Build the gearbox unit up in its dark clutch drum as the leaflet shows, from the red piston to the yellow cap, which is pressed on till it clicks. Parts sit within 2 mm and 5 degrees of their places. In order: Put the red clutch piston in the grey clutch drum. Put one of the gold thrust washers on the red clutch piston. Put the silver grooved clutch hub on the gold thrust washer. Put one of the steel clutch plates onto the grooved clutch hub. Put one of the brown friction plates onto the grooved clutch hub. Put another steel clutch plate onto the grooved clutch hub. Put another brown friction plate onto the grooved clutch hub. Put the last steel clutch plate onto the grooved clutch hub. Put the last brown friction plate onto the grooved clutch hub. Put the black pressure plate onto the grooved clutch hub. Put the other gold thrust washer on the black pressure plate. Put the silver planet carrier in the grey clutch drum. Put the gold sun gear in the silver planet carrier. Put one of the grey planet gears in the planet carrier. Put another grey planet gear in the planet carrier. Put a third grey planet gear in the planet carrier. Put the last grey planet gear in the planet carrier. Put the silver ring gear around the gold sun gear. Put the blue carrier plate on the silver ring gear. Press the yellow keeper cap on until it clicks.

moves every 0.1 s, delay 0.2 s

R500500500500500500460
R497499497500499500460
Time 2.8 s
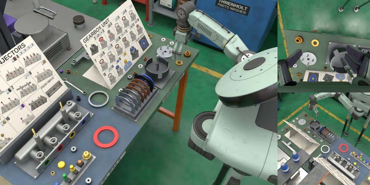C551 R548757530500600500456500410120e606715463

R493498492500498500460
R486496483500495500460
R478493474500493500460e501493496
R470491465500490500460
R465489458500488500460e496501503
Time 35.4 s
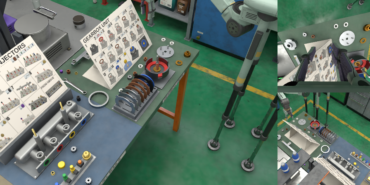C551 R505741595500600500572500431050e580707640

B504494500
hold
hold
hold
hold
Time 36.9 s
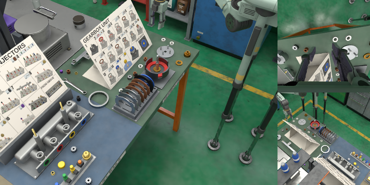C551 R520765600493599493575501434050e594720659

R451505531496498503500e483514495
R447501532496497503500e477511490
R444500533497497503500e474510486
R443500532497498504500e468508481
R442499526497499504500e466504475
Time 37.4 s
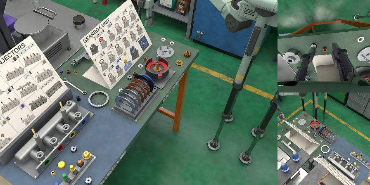C551 R497770616489598484579499438050e588729659

R441499518498499503500e458502464
R445499504499499503500e456500457
R452499492
R466498488501500502500
R480499490
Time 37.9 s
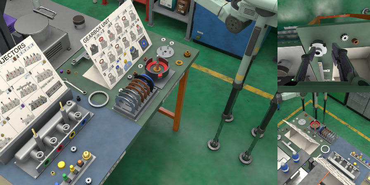C551 R465770625486597478580498440050e562731637

R491499495
hold
hold
hold
hold
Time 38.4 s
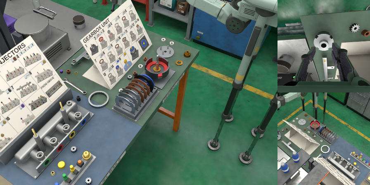C551 R460770623485597479580500440050e557731630

hold
R500504500
R500508500
R500511500
R500511500
R500510500
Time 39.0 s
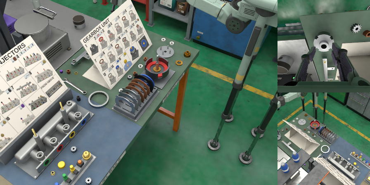C551 R460773623485597479580500440050e557732631

R500508500
R500504500
hold
hold
R500500500500500501460
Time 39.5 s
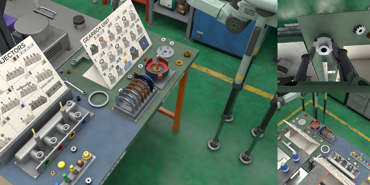C551 R460776623485597479580500440050e558734632

R500500500500500501460
R500500500500500500460
R500500500500500500460
R500500500500500500465
hold
hold
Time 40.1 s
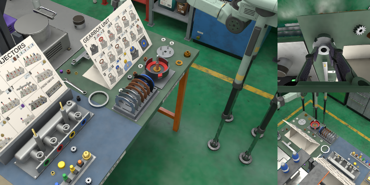C551 R460776623484597479580501440033e558734633

hold
hold
hold
R500494500
R500486500
R502474501
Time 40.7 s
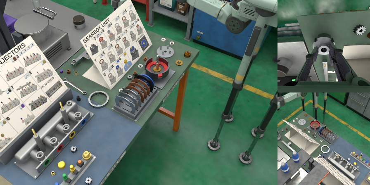C551 R460776623484597479580501440032e558734633

R505465503e501480495
R514469510e510483509
R523479515500499500500e519490524
R533490515499493500500e526497535
R539496508499486500500e529501536
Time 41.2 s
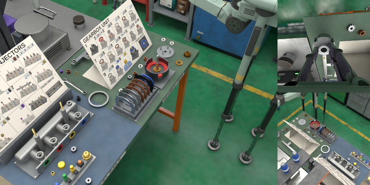C551 R462763624484597480580501440032e559728633

R541500497499479499500e528505530
R539500488500474499500e520505521
R536499482500471499500e514505514
R535499479499469499500e510505510
R535500479499469499500e509506509
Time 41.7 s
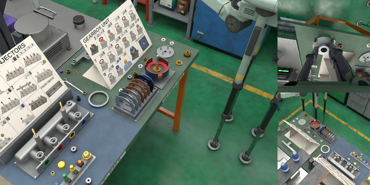C551 R484761625492597476596501471032e576729651

R534499479500469500500e511498508
R534499479500470500500e510491506
R534499480500470499500e510488504
R534499479499469499500e509488503
R534499479499469499500e508492503
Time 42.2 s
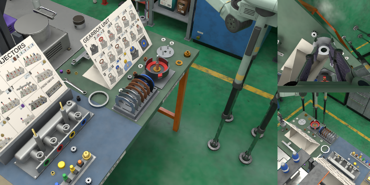C551 R503761613506597476596501528032e582727655

R533499480499470499500e508487501
R532498480500470499500e506488500
R527495479500470500500e498496497
R521493479500470500500e493497494
R512489479500470499500e490485487
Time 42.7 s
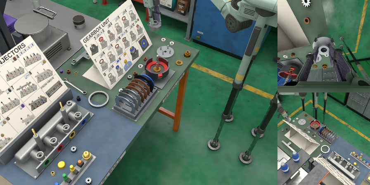C551 R519761603518597482570500572032e585722656

R504485479499470499500e484482481
R495481479500470500500e478488477
R488478479500470500500e473492473
R486478481500474500500e475491472
R487481484500479500500e484488476
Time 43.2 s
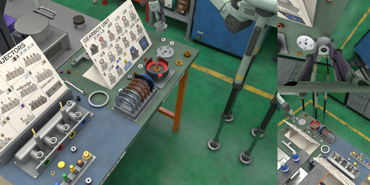C551 R524754592525597495519500598032e578716648

R490487489500485500500e491486481
R494491493500491500500e496489488
R497495497500496501500e499494495
Re501498499
R500499500499500500500
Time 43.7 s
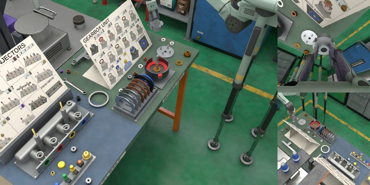C551 R518746584526596504484500599032e570710636

hold
B499501500
B495504500
B488511500
R501499499501500500500 B479519501
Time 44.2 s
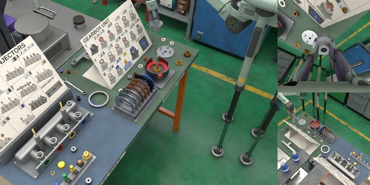C551 R518746584526597504483501598032e570710635

B471525501
B464531501
B459536500
B458537500
B456538501
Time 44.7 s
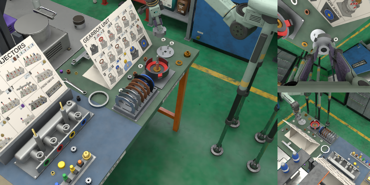C551 R522746568526597504482500598032e574710620

B458537501
B460535501
B466530501
B472524500
B480518500
